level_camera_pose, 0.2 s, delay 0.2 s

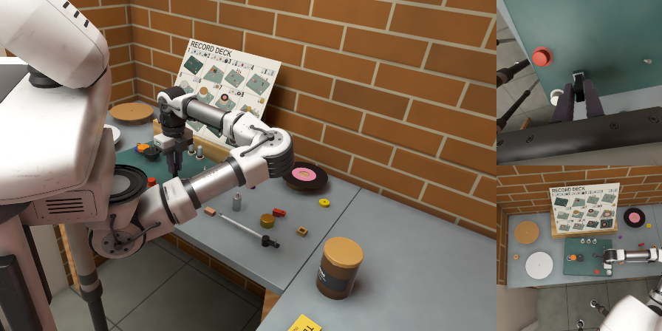R -179 606 941, 0 100 0, 66 -1 75, 17. Base. Camera 719, 4 52 85, 100 -8 0
R455652485500600500566499575017 B500500500

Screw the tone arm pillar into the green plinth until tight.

R455651485500600501566499575017
